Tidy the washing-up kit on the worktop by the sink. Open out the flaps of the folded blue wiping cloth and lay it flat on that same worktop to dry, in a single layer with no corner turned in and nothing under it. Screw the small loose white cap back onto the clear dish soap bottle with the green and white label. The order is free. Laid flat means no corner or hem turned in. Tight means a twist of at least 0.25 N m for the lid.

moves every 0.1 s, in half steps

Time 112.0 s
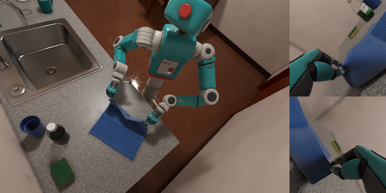C558 R498677344489590458478456413000t509524582i511533583m504530541r494528537l486528534e503659427 L543677316467588465559548565000t509474583i511463584m504470542r493472537l486473534e617646346

R537560558 L538560559
R534552555 L536552556
R531542551 L532542549e526520537
R530534546 L528534545e523514533
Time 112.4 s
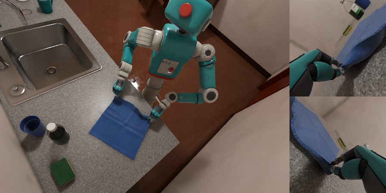C558 R505687355489590458478456413000t509524582i511533583m504530541r494528537l486528534e516656437 L550687326467588465559548565000t509474583i511463584m504470542r493472537l486473534e624653354

R527530542 L526530541e521512529
R517518527 L517518527
hold
hold
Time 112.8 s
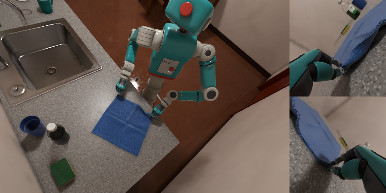C558 R508690360489590458478456413000t509524582i511533583m504530541r494528537l486528534e522654441 L553691331467588465559548565000t509474583i511463584m504470542r493472537l486473534e627655358

hold
hold
hold
R500500500 L500500500
hold
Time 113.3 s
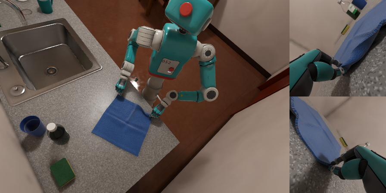C558 R508690359489590458478456413000t509524582i511533583m504530541r494528537l486528534e522654441 L553691331467588465559548565000t509474583i511463584m504470542r493472537l486473534e627655358

hold
hold
R500500504 L508500507
R499502506 L515502510
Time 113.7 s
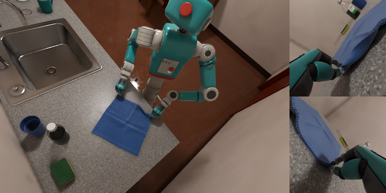C558 R508691360489590458478456413000t509524582i511533583m504530541r494528537l486528534e522654441 L553691331467588465559548565000t509474583i511463584m504470542r493472537l486473534e627655358

R498502508 L518504512
R498502508t503520491 L517504511t503479491i504521490
Rt502513495i502490495m500499502r500500501l500500501 L511502508t502487495i502514494m500501501r500500501l500500501
R501500503t502498499i500506500m500499505r500499503l501499504 Lt501503499i500498499m500501505r500501504l500500502
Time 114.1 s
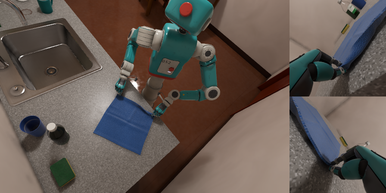C558 R507691361489590458478456413000t509524582i511534583m504529542r494528537l486528534e522653442 L556692333467588465559548565000t510474583i513463584m504470542r493472537l486473534e630655360

Rt501487500i499517500r500499505l500499503 Lt501515499i499487499m500500505r500502504l500501503
Rt501484500i499518500m500499505l500499504 Lt499517499i497485499m500501505r500501505l501502503
Ri499515500m500500503r500500502 Lt500515499i498486499m500500504
Rt500494500i499506500m500500502r500500503 Lt500507500i499494500l500501502
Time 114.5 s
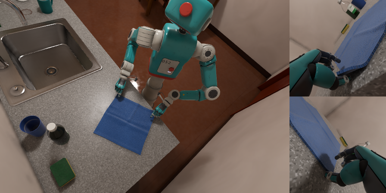C558 R507691360489590458478456413020t510510582i510552583m504528548r494527542l486526538e522653442 L556692333467588465559548565021t510490582i510448583m504471548r493473543l486475538e630655360

Ri500501500 Lt500502500i500499500r500500501l500500501
R498496504500498500500m500500501 L501496503t500499500r500500501
R490480510500494500500 L508480507
R478464520500488500500t500499500i500501500 L516462509t500501500i500499500
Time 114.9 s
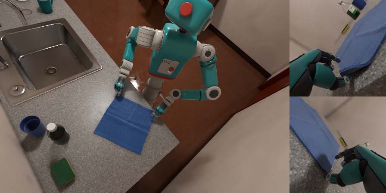C558 R506689362490590458480457412021t510509582i510552583m504529549r494527544l486526539e519651443 L557689333467588465559548565021t510490582i510448583m504471549r493473543l486475539e631654360

R458454523500486500500 L528452504
R444452520500488500500t500497500i500504500e434438512 L536448497t500504500i500497500
R446460512500492500500i500503500e465462506 L536454492t500503500
R454470509500494500500e494488503 L533464490
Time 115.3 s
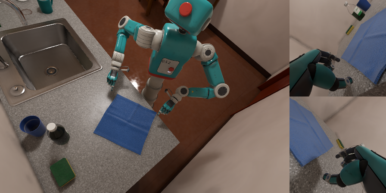C558 R495680365494590457487457411025t510507582i510555583m504529549r494527544l486526539e507640445 L564679332467588465559548565025t510493582i510445583m504471549r493473544l486475539e638647360

R461474509500496500500e502498501 L531470489
R463474510498496499500t500497500i500502500e500498500 L530470491t500502500i500498500
R449468511500494500500e491494500 L538462489i500497500
R432456513500492500500i500502500e488502493 L552450485t500502500
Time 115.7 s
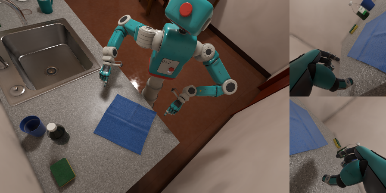C558 R485674367495590458491457410028t510505582i510557583m504529549r494527544l486526539e507639446 L571672329467588465559548565028t510495582i510443583m504471549r493473544l486475539e644640361

R444462511497492501500e491510491 L542458486
R476482507e498508495 L519480494
Re499504497
hold
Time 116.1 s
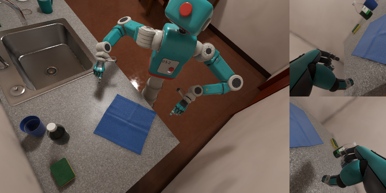C558 R479670368496590456494456410029t510504582i510558583m504529549r494527544l486526539e506640445 L575668328467588465559548565029t510496582i510442583m504471549r493473544l486475539e649634364

R503498499t500501500i500499500
R513506473508502498500t500505500i500495500r500500499e481508485 L501498503
R530518437516504495500t500501500i500499500e469544452
R537522411520508497500t500504500i500497500e468572424
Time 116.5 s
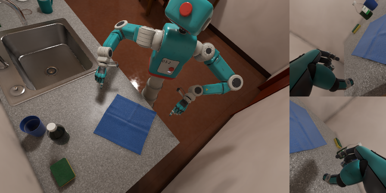C558 R483673359498593463491463407025t510507582i510555583m504529549r494527543l486526539e502644440 L575668328467588465559548565029t510496582i510442583m504471549r493473544l486475539e649634364

R536520404522510498500t500501500i500499500e469574406
R536520404522510498500t500504500i500495500
R537520406522510498500t500501500i500499500r500500501
R537520406522510498500t500505500i500496500
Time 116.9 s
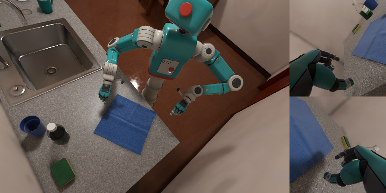C558 R491678338497598479484479404021t510509582i510552583m504529549r494527543l486526539e496657419 L575668328467588465559548565029t510496582i510442583m504471549r493473544l486475539e649634364

R537520406522510496500t500501500i500499500
R538522405522510496500
R538522405520508497500t501500500
R538522414517506498500t500501500
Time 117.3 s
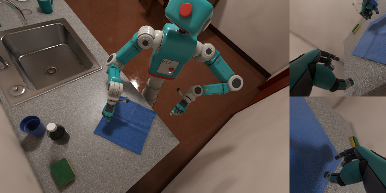C558 R498683318499600496477496403019t510511582i510551583m504529549r494527544l486526539e497661392 L575668328467588465559548565029t510496582i510442583m504471549r493473544l486475539e649634364

R533526427513504498500t500501500
R527530442
R521534452
R513532471
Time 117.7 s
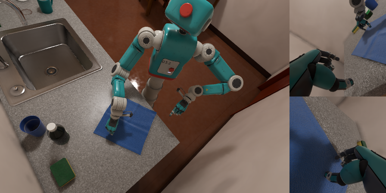C558 R503690306500600500475500403019t510511582i510551583m504529549r494527544l486526539e504661378 L575668328467588465559548565029t510496582i510442583m504471549r493473544l486475539e649634364

R506526489
R496516495
R488504493
R483498489
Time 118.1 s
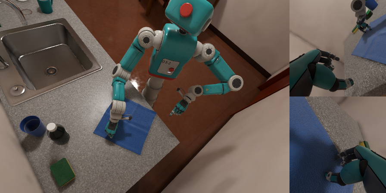C558 R502693304500600500476500403019t510511582i510551583m504529549r494527544l486526539e505661376 L575668328467588465559548565029t510496582i510442583m504471549r493473544l486475539e649634364

R482498488
R483498486
R483498486
R488498493
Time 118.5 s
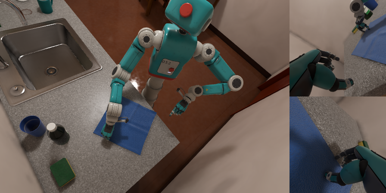C558 R498693300500600500476500403019t510511582i510551583m504529549r494527544l486526539e505658372 L575668328467588465559548565029t510496582i510442583m504471549r493473544l486475539e649634364

R496498500
hold
hold
R501474503
R497450505t500499500i500501500
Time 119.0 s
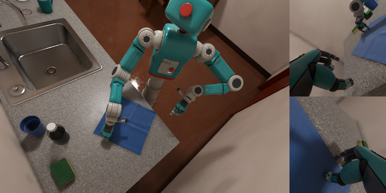C558 R498691300500600500476500403019t510511582i510551583m504529549r494527544l486526539e505658372 L575668328467588465559548565029t510496582i510442583m504471549r493473544l486475539e649634364

R489442517497500501500
R477444533495500502500t500497500i500503500
R463450552489500503500t500497500
R453454566485500503500t500496500i500504500
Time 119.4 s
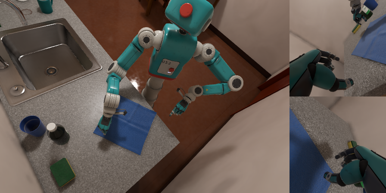C558 R493680306498600495476495403022t510509582i510553583m504529549r494527544l486526539e498657378 L575668328467588465559548565029t510496582i510442583m504471549r493473544l486475539e649634364

R448456572485500503500
R448456572486500504500t500496500i500504500
R448456572486500504500e471490571
R452458567486500504500
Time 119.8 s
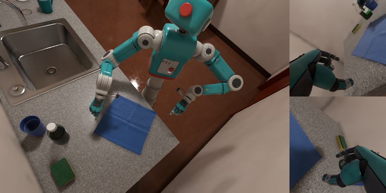C558 R484672319496599486476485404027t510506582i510557583m504529549r494527544l486526539e490656394 L575668328467588465559548565029t510496582i510442583m504471549r493473544l486475539e649634364

R470472543492500502500
R491488516497500501500
R501498503
R502500501
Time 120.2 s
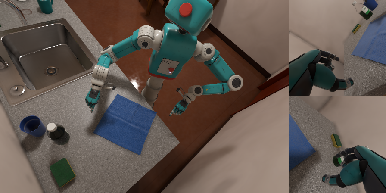C558 R478667326495598481476480405029t510505582i510558583m504529549r494527544l486526539e489655400 L575668328467588465559548565029t510496582i510442583m504471549r493473544l486475539e649634364

R505504498
R529522479505500498500t500506500i500495500m500500499r500500499
R555544457514500496500t500504500i500496500m500500499
R569554444518500496500m500501500
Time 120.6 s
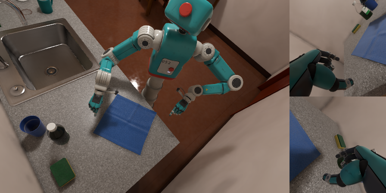C558 R484672321496599485476485404024t510508582i510555583m504529549r494527543l486526539e491657395 L575668328467588465559548565029t510496582i510442583m504471549r493473544l486475539e649634364

R573556441518500496500t500504500i500496500m500500501
R571554445516500495500t501510499i501490499m500500499r500500499l500500499
R565552451515500497500t500503500i500497500m500499500r500500501l500499500
R552552462510500499500t500499500
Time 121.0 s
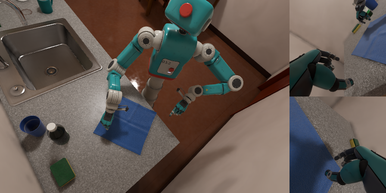C558 R498684309499600498475498403014t510515582i510548583m504529548r494527543l486526538e500660380 L575668328467588465559548565029t510496582i510442583m504471549r493473544l486475539e649634364

R537552474m500500501
R520542488
R504528497i500501500
R493514496
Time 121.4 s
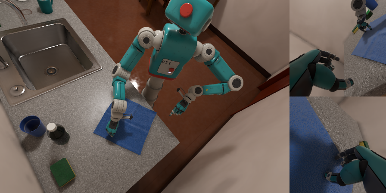C558 R503693305499600500475500403019t510511582i510551583m504529549r494527544l486525539e505661377 L575668328467588465559548565029t510496582i510442583m504471549r493473544l486475539e649634364

R487502491
R482498488
R480500487
R481500485t500501500
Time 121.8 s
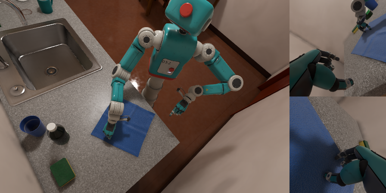C558 R500694303499600500475500403019t510510582i510550583m504529549r494527544l486525539e505659374 L575668328467588465559548565029t510496582i510442583m504471549r493473544l486475539e649634364

R483498489
R489500494
R496500500
Ri500501500
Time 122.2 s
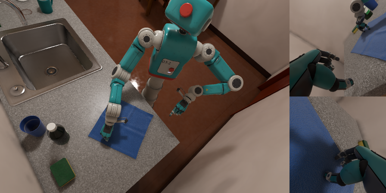C558 R498694300499600500475500403019t510510582i510550583m504529549r494527544l486525539e505658372 L575668328467588465559548565029t510496582i510442583m504471549r493473544l486475539e649634364

hold
R501494503i499502500
R500472504
R496448507t499500500
R486440522497500501500t500499500
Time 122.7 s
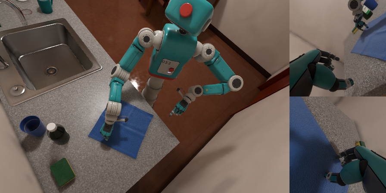C558 R497688301499600500475500403020t510511582i509552583m504529549r494527544l486525539e504657372 L575668328467588465559548565029t510496582i510442583m504471549r493473544l486475539e649634364

R473442542495500502500t500497500i501502500
R456452565493500501500t500497500
R442458582490500501500t500495500i500504500
R438460589487500502500i500503500
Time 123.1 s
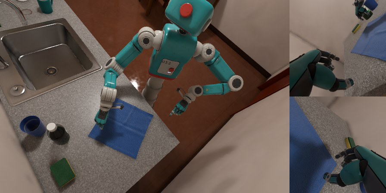C558 R489678313498600494475494403024t510508582i510554583m504529549r494527544l486525539e494657384 L575668328467588465559548565029t510496582i510442583m504471549r493473544l486475539e649634364

R438460589487500502500t500495500i500504500
R438462589489500503500
R439462588489500503500t500496500i500504500e485484583
R439460588489500503500e498490576
